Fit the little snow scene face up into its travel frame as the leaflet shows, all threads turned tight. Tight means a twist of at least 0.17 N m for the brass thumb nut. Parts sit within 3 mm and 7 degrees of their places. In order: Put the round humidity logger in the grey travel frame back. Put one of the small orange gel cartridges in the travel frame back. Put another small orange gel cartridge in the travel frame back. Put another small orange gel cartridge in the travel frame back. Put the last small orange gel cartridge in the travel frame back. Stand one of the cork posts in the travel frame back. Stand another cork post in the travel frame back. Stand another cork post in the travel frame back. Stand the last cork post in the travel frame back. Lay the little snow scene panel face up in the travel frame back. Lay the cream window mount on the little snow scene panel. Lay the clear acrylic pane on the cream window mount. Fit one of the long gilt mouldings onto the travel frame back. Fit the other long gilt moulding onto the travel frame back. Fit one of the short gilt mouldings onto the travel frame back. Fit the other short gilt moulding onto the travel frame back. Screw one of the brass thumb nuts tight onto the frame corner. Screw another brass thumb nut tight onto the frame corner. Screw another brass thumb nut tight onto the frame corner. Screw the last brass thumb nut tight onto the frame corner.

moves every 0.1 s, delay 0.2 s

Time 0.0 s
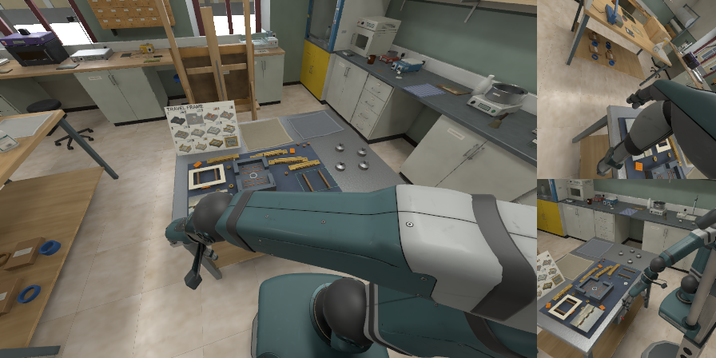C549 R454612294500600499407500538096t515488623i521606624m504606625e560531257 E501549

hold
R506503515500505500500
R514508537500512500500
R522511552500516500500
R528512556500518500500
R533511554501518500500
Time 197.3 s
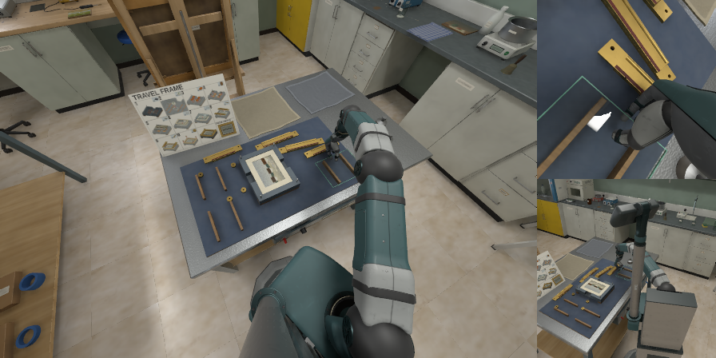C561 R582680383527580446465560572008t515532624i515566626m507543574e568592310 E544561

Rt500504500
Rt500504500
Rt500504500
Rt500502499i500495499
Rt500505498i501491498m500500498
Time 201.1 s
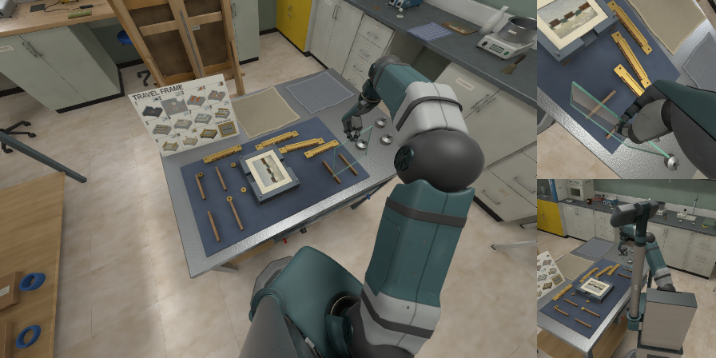C561 R579629369534580451455560566000t516542623i516557624m507545562e562555291 E544561

R455500495500481500500
R455500495500481500500
R455500496499481500500
R455500496499481500500
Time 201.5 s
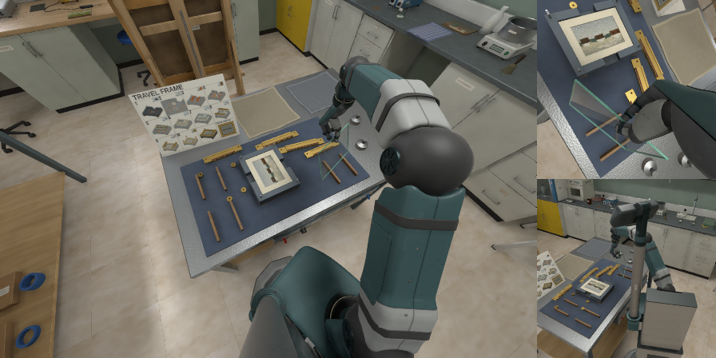C561 R558629368548580464437560549000t516542623i516557624m507545562e553551288 E544561

R456500495500482500500
R456499495500482500500
R455499495500481500500
R455500496500481500500
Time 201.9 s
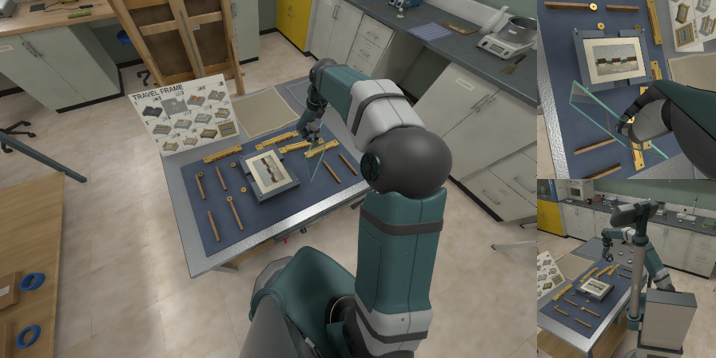C561 R538629366556580478426560529000t516542623i516557624m507545562e545551287 E544561

R456500496500482500500
R456500495500482500500
R457500495500482500500
R457501495500482500500
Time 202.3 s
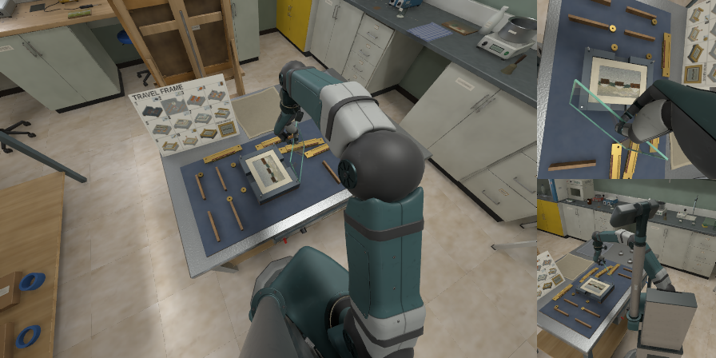C561 R519629365560580494421560507000t516542623i516557624m507545562e536552286 E544561

R459505495500483500500
R463510496500485500500
R476521498500490500500
R489527499501495500500
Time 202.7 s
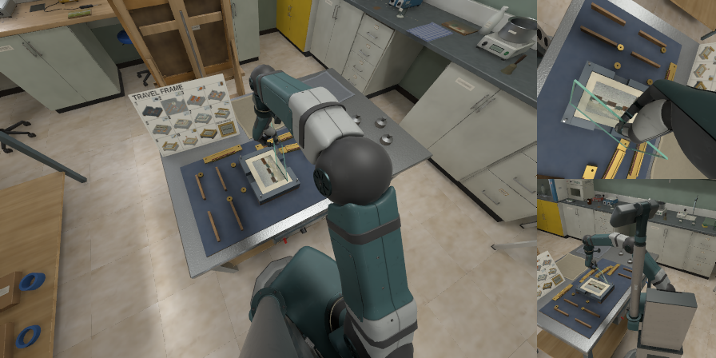C561 R503631364560580508421560489000t516542623i516557624m507545562e528555287 E544561

R497519499
R500506499
R501500500500500500500
hold
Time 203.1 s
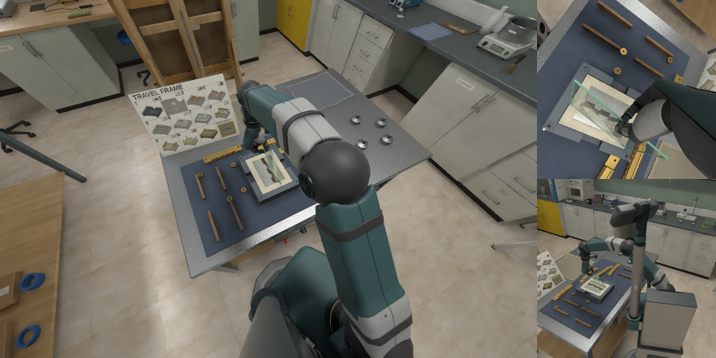C561 R498639364559580513422560483000t516542623i516557624m507545562e526557287 E544561

hold
R500502499
R500504499
R500504500
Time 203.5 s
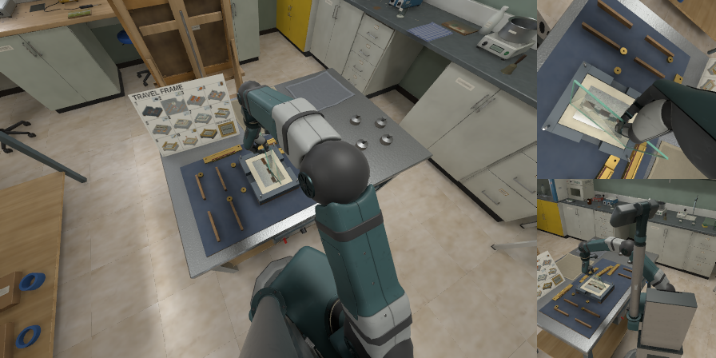C561 R499640364559580512422560483000t516542623i516557624m507545562e526557288 E544561

R500504500
R500503500
R501503499
R502502498500497500500
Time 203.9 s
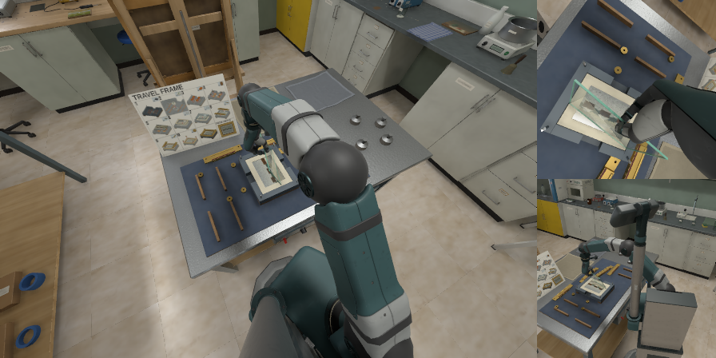C561 R499641364559580512422560483000t516542623i516557624m507545562e525558288 E544561

R504500498500493500500
R504499497500492500500
R504499497500492500500
R504499497500492500500
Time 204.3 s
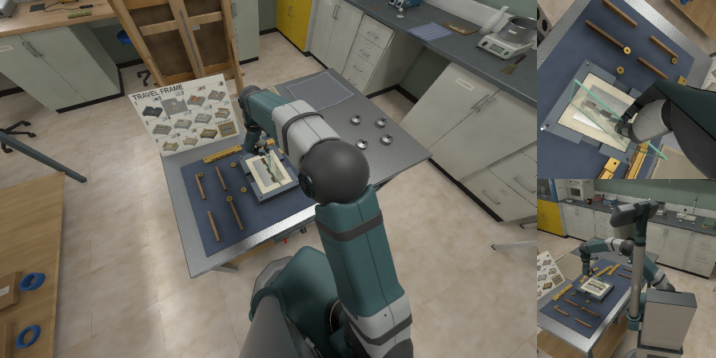C561 R500642363558580517423560477000t516542623i516557624m507545562e526557287 E544561

R505499497500492500500
R505500497500492500500
R504500497500493500500
R502500498500496500500
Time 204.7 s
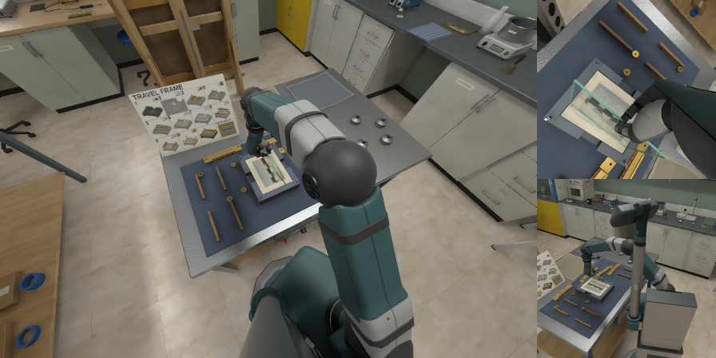C561 R502642362555580524427560468000t516542623i516557624m507545562e527554286 E544561

R501501500
hold
hold
hold
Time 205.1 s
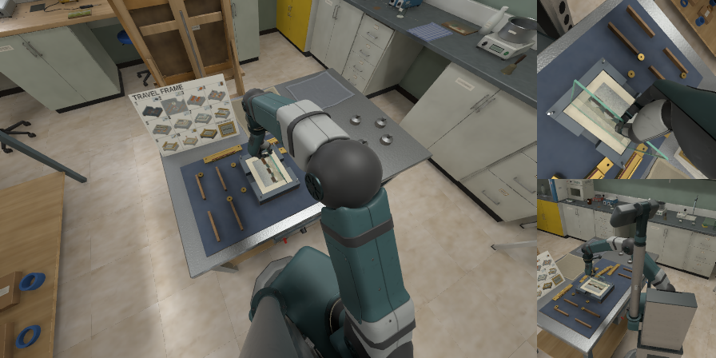C561 R502642362554580526428560466000t516542623i516557624m507545562e527554286 E544561

R493503496
R485507494
R482510493
R483511493
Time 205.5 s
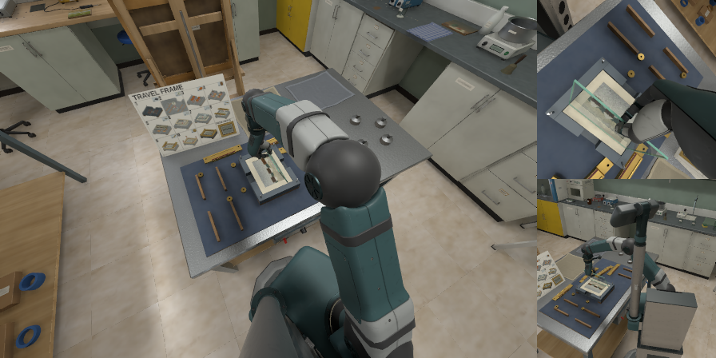C561 R500643361554580526428560465000t516542623i516557624m507545562e526555285 E544561

R485513492
R485513492
R485514492
R487515493t501504499i501496499
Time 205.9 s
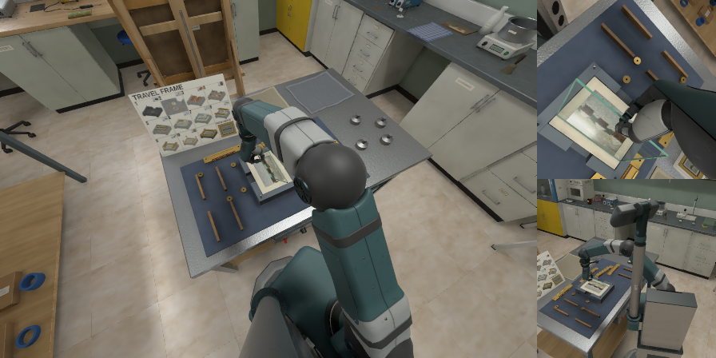C561 R493649358554580526428560465000t516543623i516557624m507545562e522557285 E544561

R488517494t500501500i500499500
R489518494t500498500i500501500
R491517495t500496500i500502499
R494517496t500494500i500504499
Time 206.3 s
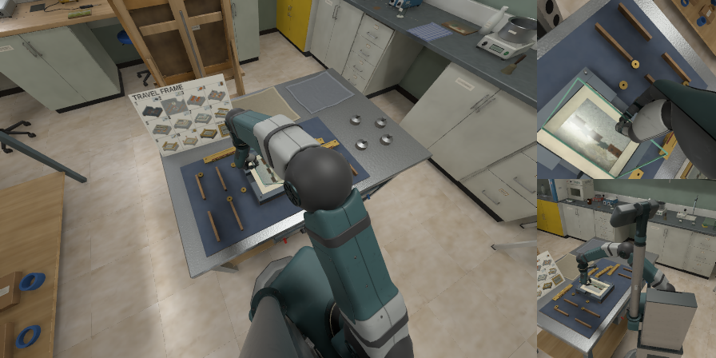C561 R487656355554580526428560466000t516543623i516559625m507545562e519559286 E544561

R495517497t499486501i499510500m500499505
R496516498t499487501i499512501m500499504
R498514499i499511501m500498507
R499512499t500495501i500507501m499500506
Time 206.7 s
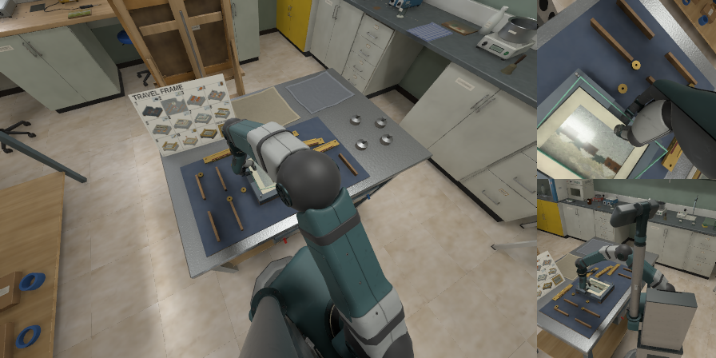C561 R484664354554580526428560465011t515531624i515569625m507544566e516563287 E544561

R500510500m499500506
R501508500
R501504500i500498500m500500502
hold
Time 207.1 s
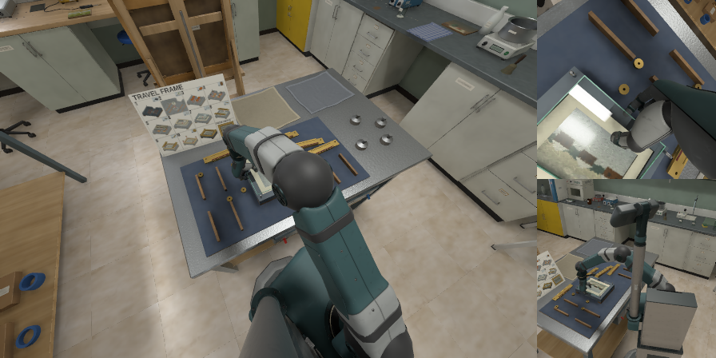C561 R484668354554580526428560466019t515526624i515576626m506543573e515565289 E544561

Ri500496500
Ri500496500
Ri500496500
Ri500496499
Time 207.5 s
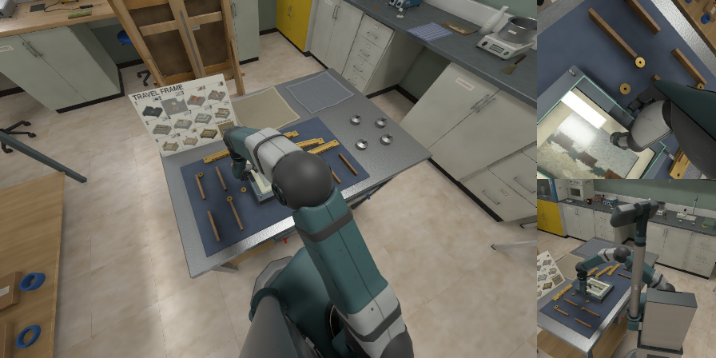C561 R484669354554580526428560466018t515526625i515574626m506543574e515565289 E544561

R500503500
R500510500500499500500
R496511498i499499500
R490507495
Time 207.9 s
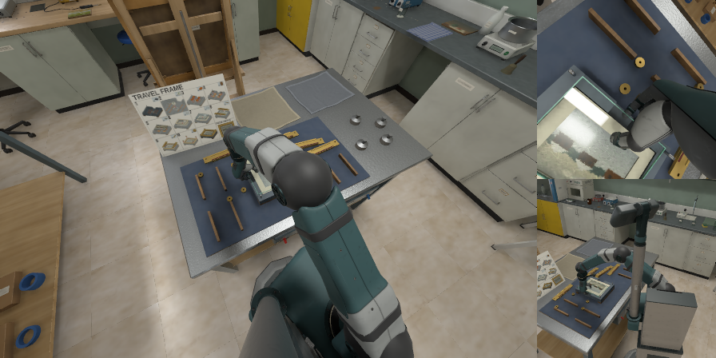C561 R484670354554580526428560465016t515526625i515570625m506543574e515566289 E544561

R489500494i500499500
R493494495i500498500
R500493499
R508496504
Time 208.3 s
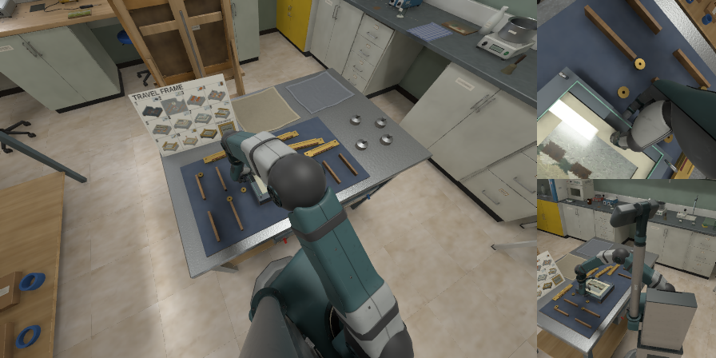C561 R480672352554580526428560465016t515526625i515570625m506543574e513566288 E544561

R513499506
R513500506i500499500
R511500505
R507500504
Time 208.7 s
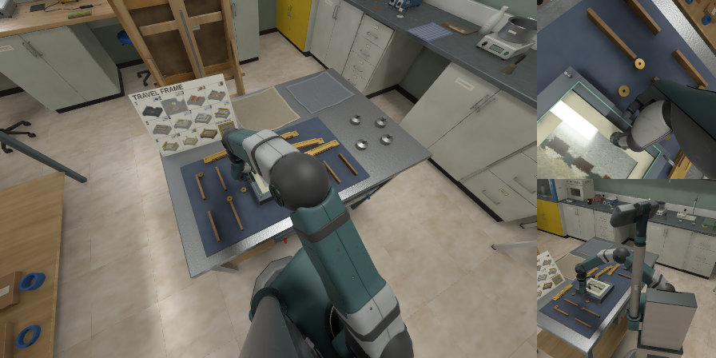C561 R484670354554580526428560465015t515526625i515569625m506543574e515566289 E544561

R503500502
hold
R499500499
R497500498
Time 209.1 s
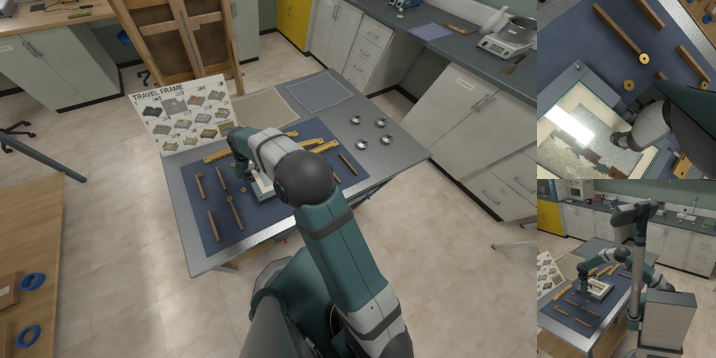C561 R486671355554580526428560465015t515526625i515569625m506543574e516566290 E544561

R495496497
R493489496
R495488497
R498493499
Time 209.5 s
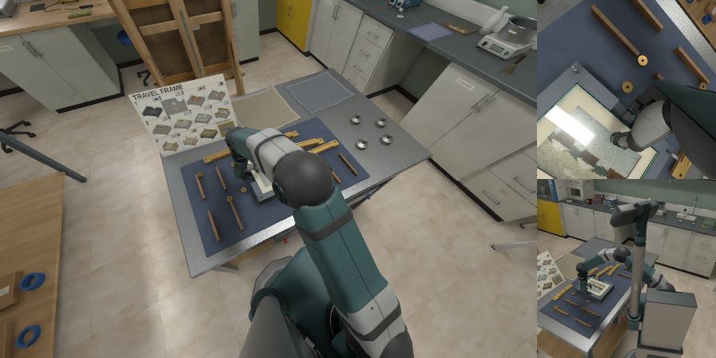C561 R484669354554580526428560465015t515526625i515568625m506543574e516565289 E544561

hold
hold
R501498501501501500500t500499500i500501500
R506489511503508502500t500489500i500511500
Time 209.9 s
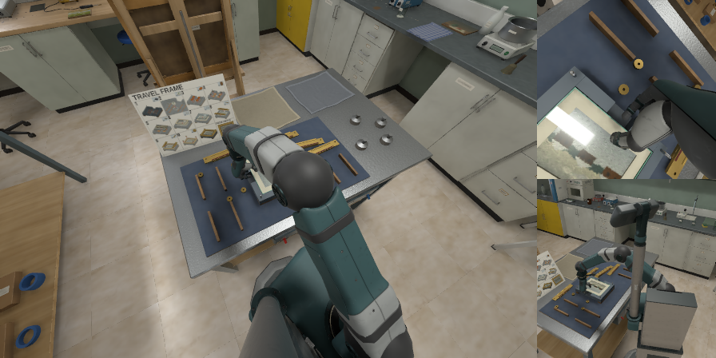C561 R484667354554580526428560465015t515526625i515568625m506543574e516564288 E544561

R511481523506516504500
R516486534508523506500t500491500
R519497541510528508500
R520503544510531509500
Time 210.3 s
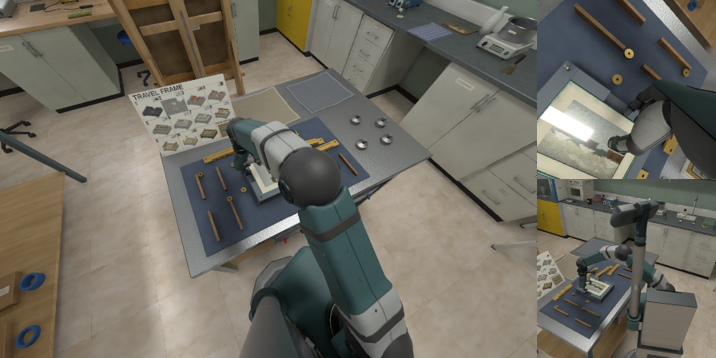C561 R489662365555581519418557491031t515515625i515579625m506543574e519563290 E544561

R521503545510531510500
R522503545511530511500
R523504545511529512500
R524503546511529513500
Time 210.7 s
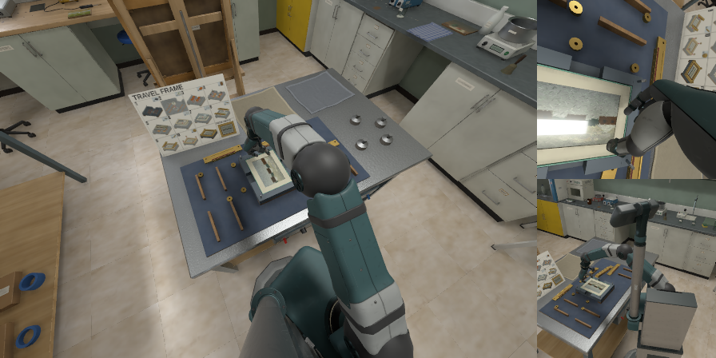C561 R497663383548587508417542537032t515514625i515579625m506543574e526568296 E544561

R524504547511529514500
R524504547511529515500
R524505546511527515500
R523509542511524515500
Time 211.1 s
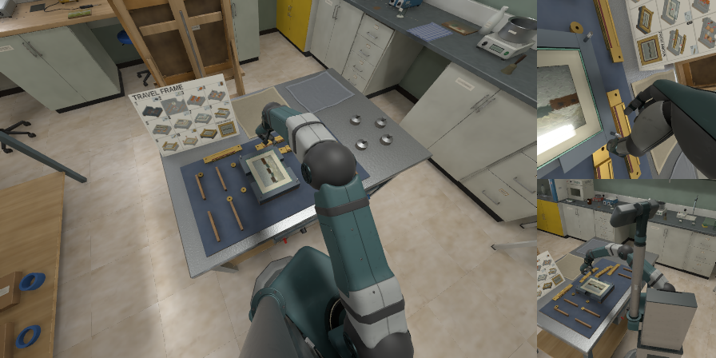C561 R507665403532595504436519574032t515514625i515579625m506543574e532575302 E544561

R520515537510521514500
R513524523506513509500
R506528510503506504500
R502519503
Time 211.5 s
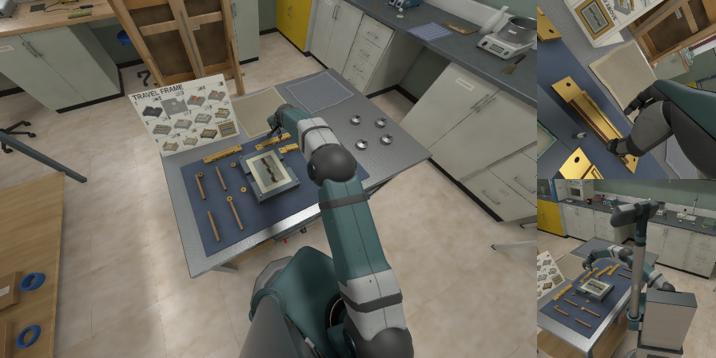C561 R513673416518598507455502590032t515514625i515579625m506543574e536585307 E544561

R501507501
hold
hold
R499508499
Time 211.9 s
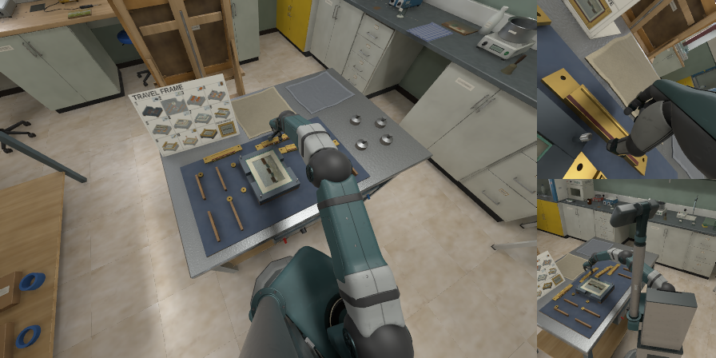C561 R514676416517598508456500590032t515514625i515579625m506543574e537588309 E544561

R499514498501499500500
R500516499
R500512500
R500507500
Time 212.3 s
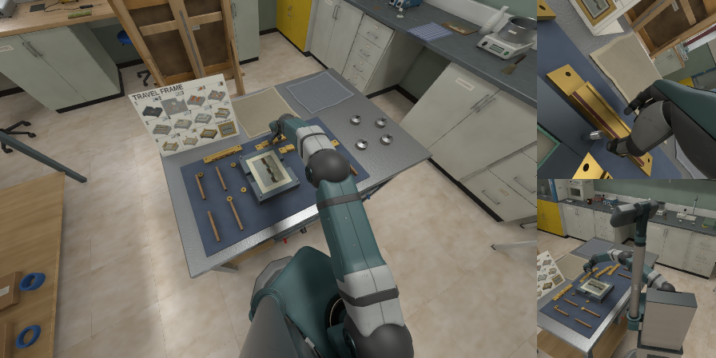C561 R513681416518598509456500590032t515514625i515579625m506543574e536590309 E544561

hold
hold
Rt500507500i500495500
hold
Ri500495500
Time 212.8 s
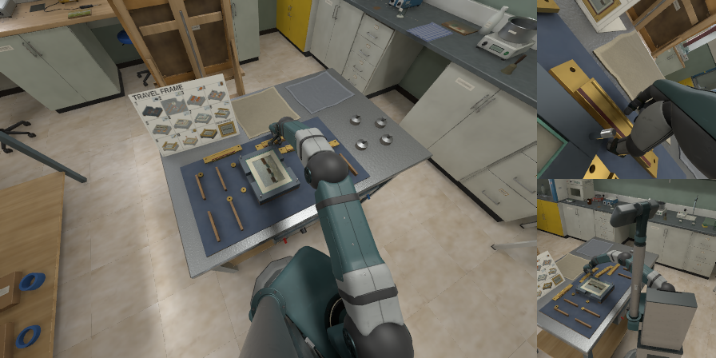C561 R513683416518598509456500590032t515514625i515579625m506543574e536592309 E544561

Rt500505500i500495500
Rt500505500i500495500
Rt500505500i500495500
Rt500500499i500498500
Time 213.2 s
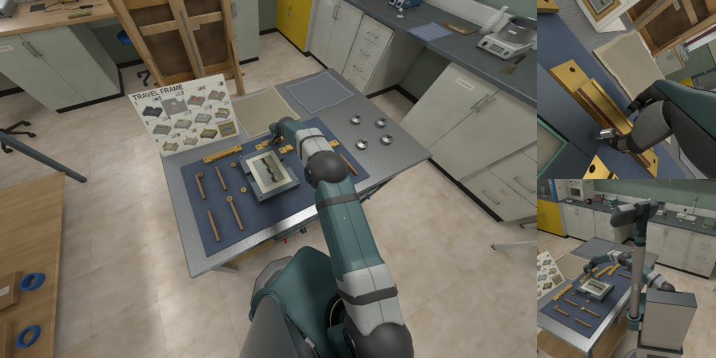C561 R513683416518598509456500590020t515522625i515572625m506543574e536592309 E544561

Rt500504499i500496499
Rt501508498i501492498m500500498
Rt501510498i501491498m500500497
Rm500500497
Rm500500497
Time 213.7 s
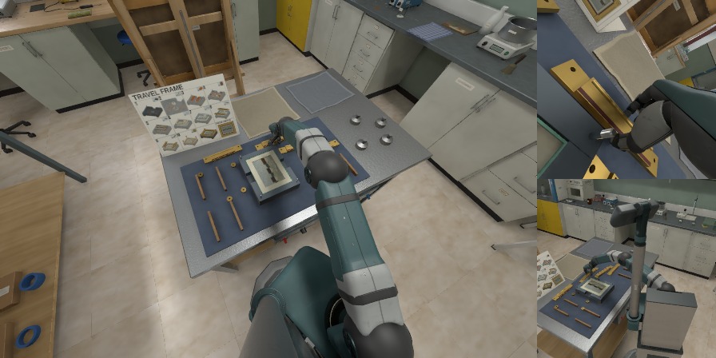C561 R513683416518598509456500590018t515524624i515570625m506543572e536592309 E544561

Rm500500497
Rt500509498m500500497
hold
R500499499m500500497
R500492499
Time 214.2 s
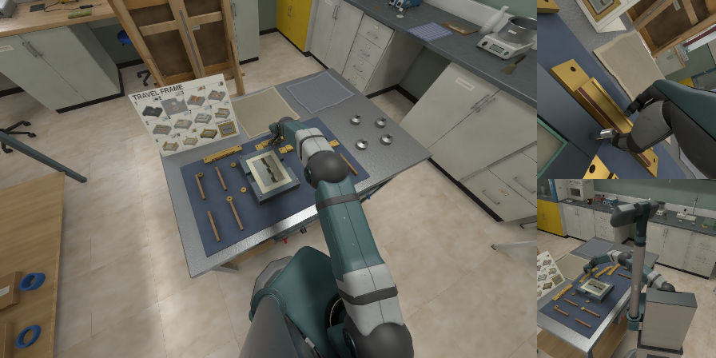C561 R513683416518598509456500590018t515524624i515570625m506543567e536592309 E544561

R499482499m500500497
R490471497500499500500
R479465493500497500500
R465469488500494500500m500501499
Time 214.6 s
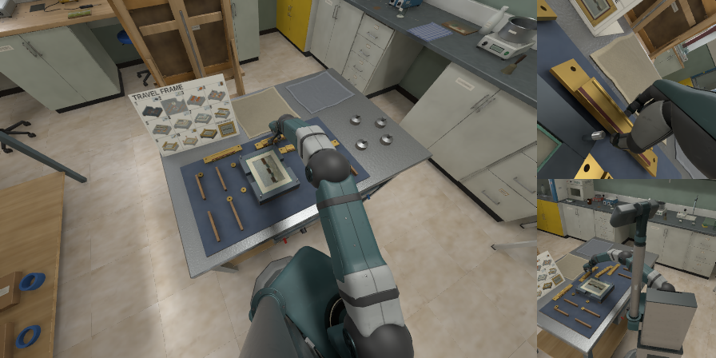C561 R510674415517598510454499589018t515524624i515570625m506543564e536587308 E544561

R454476484500493500500
R450481483499492500500
R449480483500492500500
R448480483500492500500
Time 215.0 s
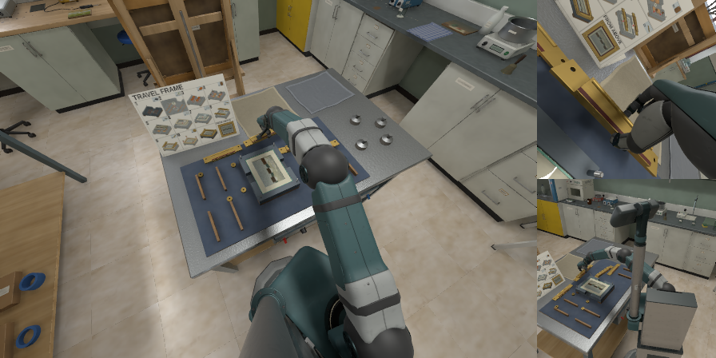C561 R491664409516598511445500584018t515524624i515570625m506544563e529580303 E544561

R451482483500493500500
R469489489500495500500
R488496496
hold
